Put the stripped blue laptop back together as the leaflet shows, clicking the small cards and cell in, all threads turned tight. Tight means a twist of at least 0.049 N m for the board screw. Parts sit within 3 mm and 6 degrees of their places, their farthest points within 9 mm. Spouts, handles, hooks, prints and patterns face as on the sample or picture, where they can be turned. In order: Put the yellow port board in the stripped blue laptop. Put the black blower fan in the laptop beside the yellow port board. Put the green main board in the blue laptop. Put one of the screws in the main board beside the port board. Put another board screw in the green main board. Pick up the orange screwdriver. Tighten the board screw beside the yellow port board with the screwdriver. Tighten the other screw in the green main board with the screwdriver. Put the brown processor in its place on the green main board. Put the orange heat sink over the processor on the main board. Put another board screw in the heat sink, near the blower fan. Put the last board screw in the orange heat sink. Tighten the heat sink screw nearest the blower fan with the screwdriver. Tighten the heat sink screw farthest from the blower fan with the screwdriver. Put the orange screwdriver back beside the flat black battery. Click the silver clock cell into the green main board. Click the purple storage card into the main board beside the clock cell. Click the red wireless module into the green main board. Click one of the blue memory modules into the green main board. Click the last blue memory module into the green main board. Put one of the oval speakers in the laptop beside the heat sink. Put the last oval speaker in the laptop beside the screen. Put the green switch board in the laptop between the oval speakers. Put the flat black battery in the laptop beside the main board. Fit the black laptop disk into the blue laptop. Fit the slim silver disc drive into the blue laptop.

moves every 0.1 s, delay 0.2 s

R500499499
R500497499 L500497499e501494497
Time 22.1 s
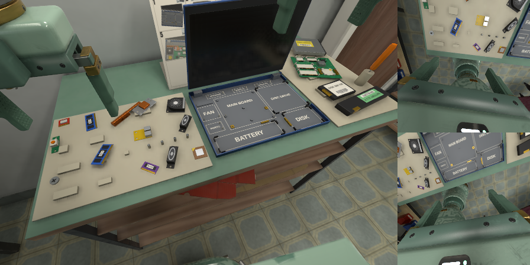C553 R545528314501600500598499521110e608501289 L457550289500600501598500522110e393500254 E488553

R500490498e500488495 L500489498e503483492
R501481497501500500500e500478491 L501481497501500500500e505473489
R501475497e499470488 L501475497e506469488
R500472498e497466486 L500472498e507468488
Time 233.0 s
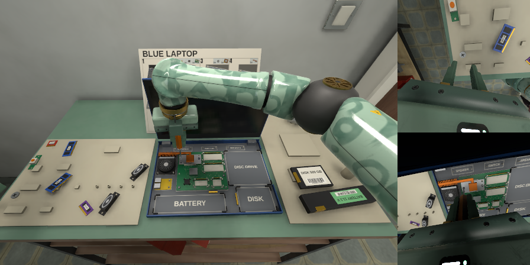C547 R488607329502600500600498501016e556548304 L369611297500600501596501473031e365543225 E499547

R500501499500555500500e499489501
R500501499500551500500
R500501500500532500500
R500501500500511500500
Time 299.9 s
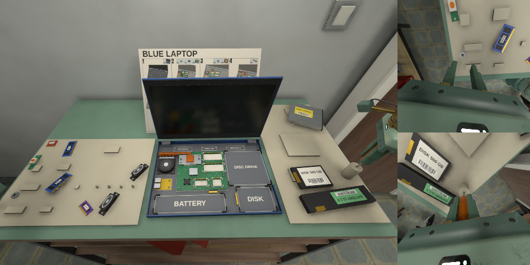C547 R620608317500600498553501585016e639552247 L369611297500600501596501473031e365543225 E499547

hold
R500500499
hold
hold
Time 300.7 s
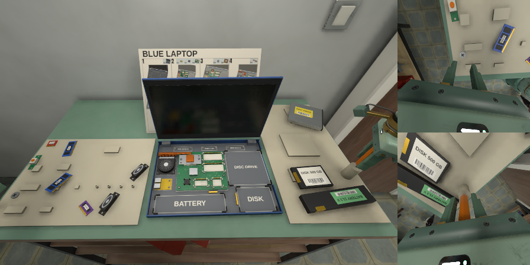C547 R620611317500600499553501585034e639553246 L369611297500600501596501473031e365543225 E499547

R500466499
R500463500
R500464500
R500472500
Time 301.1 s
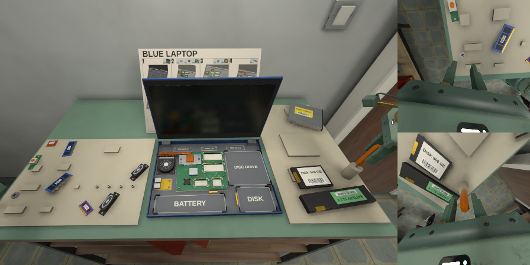C547 R620601317501600499553501585034e639550246 L369611297500600501596501473031e365543225 E499547

R500482500
R500492500
hold
R500500499
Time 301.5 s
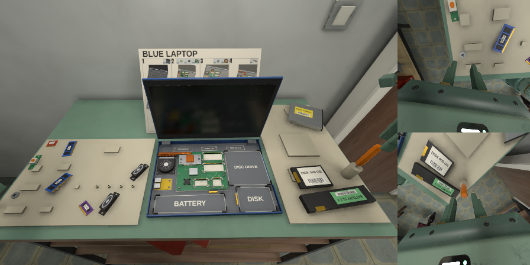C547 R620589317500600499553501585034e639548248 L369611297500600501596501473031e365543225 E499547

hold
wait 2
L500503500
L500507500
L500512499
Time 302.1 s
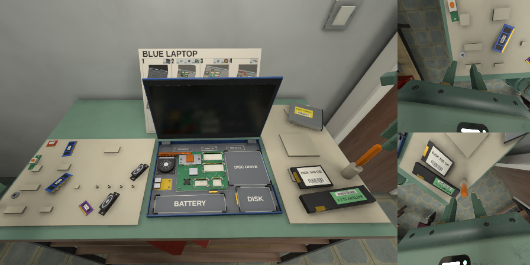C547 R620588317500600499553501585034e639548248 L369611297500600501596501473031e365543225 E499547

L500517499
L500519500
L500518500
L500514499
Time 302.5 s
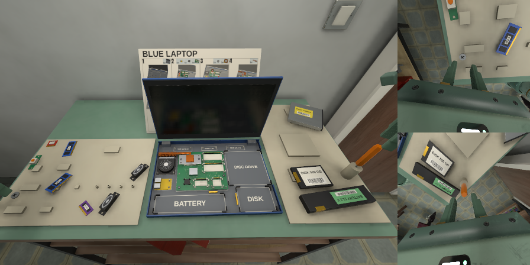C547 R620588317500600499553501585034e639548248 L369617297500600501596500473031e365543227 E499547

L500509500
L500504500
hold
hold
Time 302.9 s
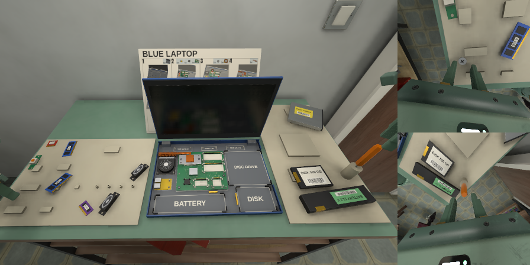C547 R620588317500600499553501585034e639548248 L369623297500600501596501472031e365544229 E499547

L499501501500499500500
L498504503500498500500
L498507503500498500500
L499509502500498500500
L499508501
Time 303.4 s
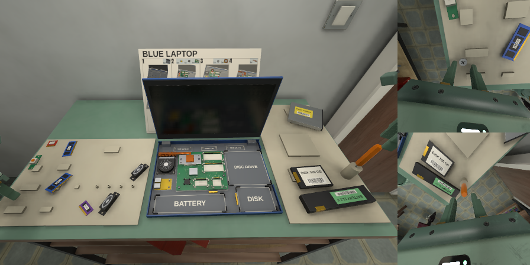C547 R620588317500600499553501585034e639548248 L369623297500600501596501473031e365544230 E499547

L500505500
L500502500
hold
hold
